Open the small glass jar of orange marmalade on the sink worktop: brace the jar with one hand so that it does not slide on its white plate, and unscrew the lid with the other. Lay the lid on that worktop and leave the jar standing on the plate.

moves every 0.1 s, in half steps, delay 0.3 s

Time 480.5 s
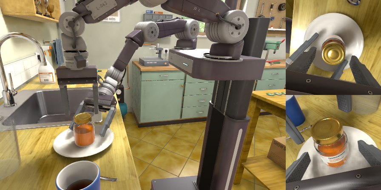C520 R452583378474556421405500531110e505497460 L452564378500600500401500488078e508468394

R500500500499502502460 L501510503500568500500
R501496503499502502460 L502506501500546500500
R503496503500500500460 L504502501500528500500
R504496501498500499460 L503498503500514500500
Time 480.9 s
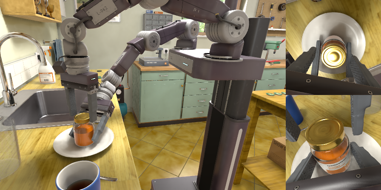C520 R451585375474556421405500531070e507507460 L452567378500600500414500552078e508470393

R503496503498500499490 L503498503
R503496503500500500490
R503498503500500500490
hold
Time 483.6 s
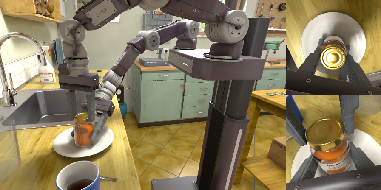C520 R451585375474556421405500531066e507506460 L452568378500600500402500521056e507471393

L503496503498390499500
L501496503498390499500
L501496503500388500500
L502496501499388502500
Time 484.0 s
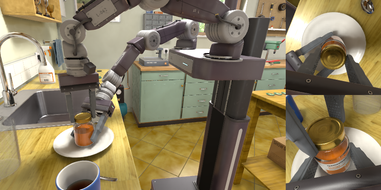C520 R451585375474556422405500532066e507506460 L452568378500600500418500443056e507471393

L502496501499388502500
L502496501500388500500
L501496503500390500500
L501496503499390502500
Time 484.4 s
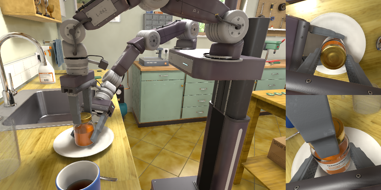C520 R451585375474556422405501532066e507506460 L452568378500600500486500401056e507471393

L501496503499388502500
L502496501500388500500
L502496501500388500500
L502496501499388502500
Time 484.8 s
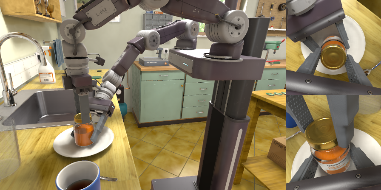C520 R451585375474556422405500532066e507506460 L452567378500600500563500422056e507471393

L502496501499390502500
L502496501500390500500
L501496503500388500500
L503496503499388502500
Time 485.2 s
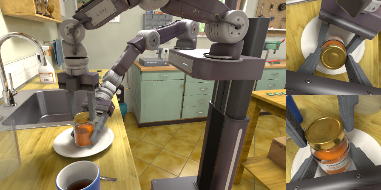C520 R451585375474557422405500532066e507506460 L452567378500600500600500493056e507471393

L503494503499394502500
L504492501500418500500
L504490501500446500500
L501492503498474499500
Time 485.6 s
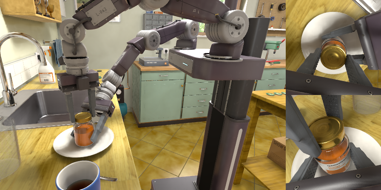C520 R451585375474556422405500531066e507506460 L452567378500600500573500568056e507471393

hold
L503498503500500500500
hold
hold
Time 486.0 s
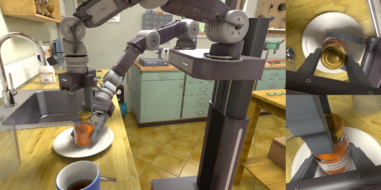C520 R451585375474556421405500532066e507506460 L452566378500600500537500593056e508470393

hold
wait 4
L503484503500502500500
R503496503500500500540 L506470500500508500500
R503496503500500500540 L521460488500514500500
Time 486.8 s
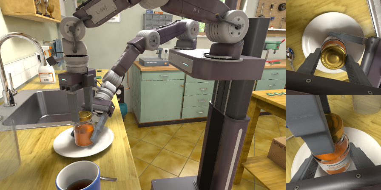C520 R451585375474556421405500532066e507506460 L452566378500600500537500593056e508470393

R505498504500500500532 L537458472500520500500
L556468451500526500500
R503498503 L571486437500530500500
L577502433500532500500
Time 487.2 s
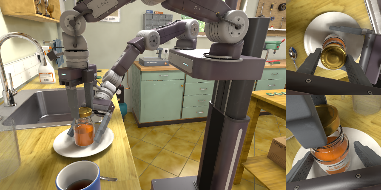C520 R451585375474556421405500532106e507506460 L453561377500600500542500591056e509466393

L574514434499534497500
R506492513 L565538441499534497500
R509484524 L553562454498532499500
R514470540 L537582472498528499500
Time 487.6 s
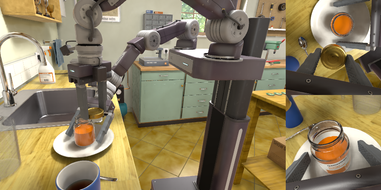C520 R451585375474556421405500532110e507506460 L467558364499600501561500580056e517455386

R521458557 L521590486498524499500
R527448572 L510584495497518501500
R531442580 L504572499499510502500
R529444577 L501554503499504502500
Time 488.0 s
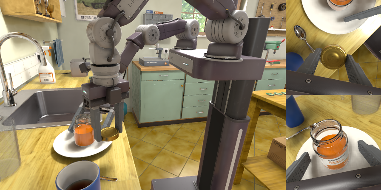C520 R452582379474556422405500532110e506498460 L478570354500600501578499563056e519459378

R525452565 L501540503
R519466546 L501528503
R514478528 L502518501
R508490515 L502508501
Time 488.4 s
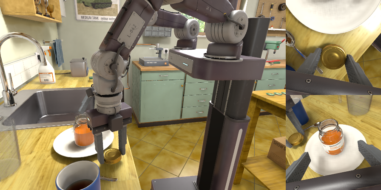C520 R457571395473556422405500532110e503478466 L479587353500600501583499556056e515470375

hold
L501500503
hold
hold
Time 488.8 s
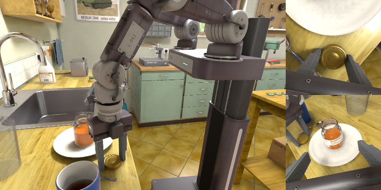C520 R460566402474556422405500532110e503471470 L479591353500600500583500556056e514474375

hold
R500498500
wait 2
R501498503
hold
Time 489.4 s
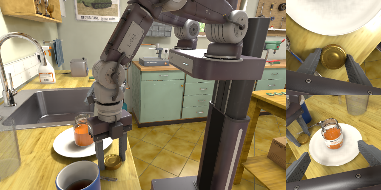C520 R460566401474556421405500532110e503471470 L479591353500600500583500556056e514474375

hold
L501500503500500500518
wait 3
L501492503
L501482503
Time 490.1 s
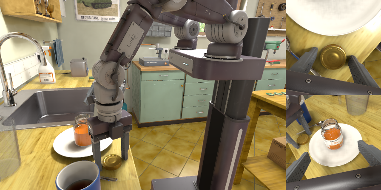C520 R460566401474556421405500532110e503471470 L479591353500600500583500556073e514474375

L501464503
L503446503
L509428505
L518414510
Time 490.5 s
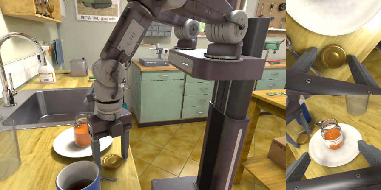C520 R460566401474556422405500532110e503471470 L479589353500600500583500556074e515473375

L522414516
L528426518
L526444517
L519462513
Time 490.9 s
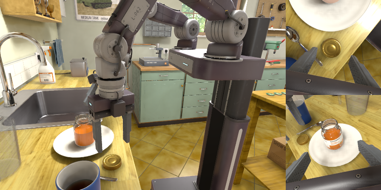C520 R460566401474556421405500532110e503471470 L481573354499600500583501556074e518461377

L510478508
L505490504
hold
hold
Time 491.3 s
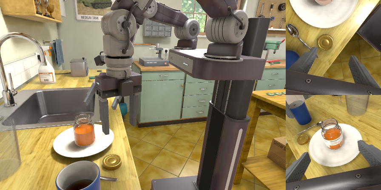C520 R460566401474556421405500532110e503471470 L485563357500600500583500556074e524450381

hold
hold
hold
hold
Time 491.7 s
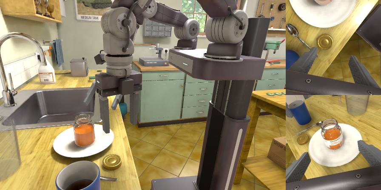C520 R460566401474556422405500532110e503471470 L485563357500600500583500556074e524449381

hold
hold
hold
hold
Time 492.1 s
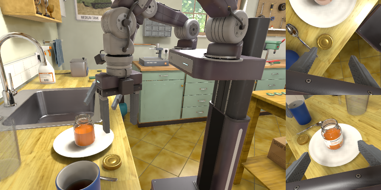C520 R460566401474556421405500532110e503471470 L485563357500600500583500556074e524449381

hold
hold
hold
hold
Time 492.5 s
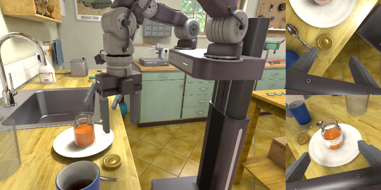C520 R460566401474556421405500532110e503471470 L485563357500600500583500556074e524449381

done
